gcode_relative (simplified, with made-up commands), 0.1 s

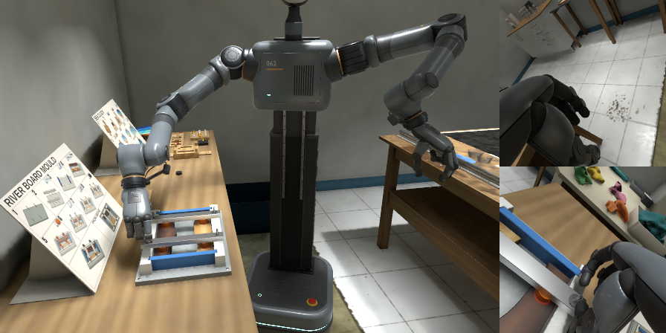R 695 -315 76, 0 0 -100, 91 42 1, 10, tips 17 27 107, 26 64 109, 6 44 74, -13 40 66. L 462 418 215, 0 0 -100, -36 -93 0, 39, tips 17 -19 124, 26 -75 125, 6 -74 125, -13 -40 66. Base. Camera 1429 137 590, -91 -20 -36, -21 98 -2

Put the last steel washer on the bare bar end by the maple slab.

T1 G91 G1 X-11.8 Y-7.2 Z16.7 A0.0 B0.0 C-2.2 S9.7
T2 G91 G1 X0.0 Y0.0 Z0.0 A0.0 B0.0 C0.0 S39.3
